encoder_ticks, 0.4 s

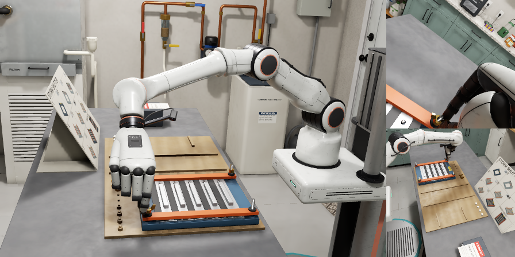R joints -18 51 54 20 79 -109, 713 368 77, 0 7 -100, 0 100 7, 0, tips 21 52 177, 24 76 178, 9 64 89, -14 61 79, -31 59 72. Torso joints 475. Base. Camera 796 1361 645, -19 -92 -34, -98 18 5
1845,2629,2660,2277,2951,807,0,21,52,177,24,76,178,9,64,89,-14,61,79,-31,59,72,475,0,0,2048

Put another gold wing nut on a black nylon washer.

1845,2629,2660,2277,2951,807,7,21,47,176,22,86,178,9,63,97,-14,58,88,-30,56,79,475,0,0,2048
